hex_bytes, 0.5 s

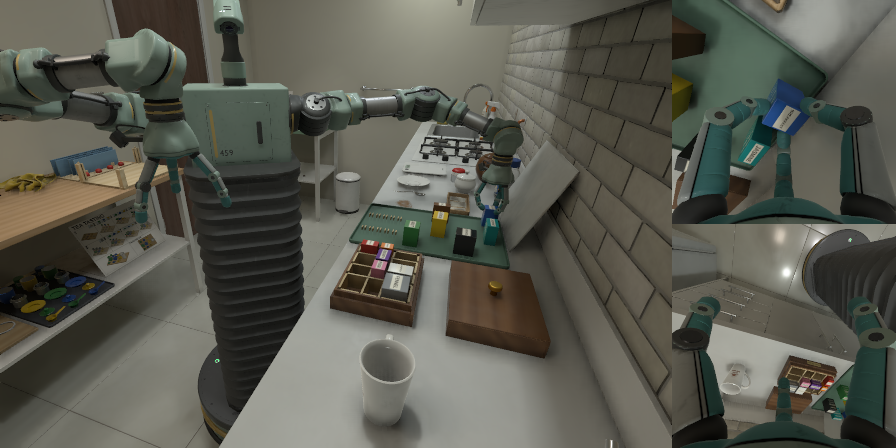R -289 250 603, 0 100 0, 49 0 87, 142, tips 0 -82 146, 71 41 146, -71 41 146. L 528 451 1057, 0 100 -1, 73 0 69, 39, tips 0 29 146, 22 -13 146, -24 -14 146. Base. Camera 533, 1 44 90, 100 -1 0

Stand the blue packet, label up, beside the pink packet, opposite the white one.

80080080080080080000E8008008008008008008008008008535344D681E7FF801D3F8008008008008008008058127FF800800800
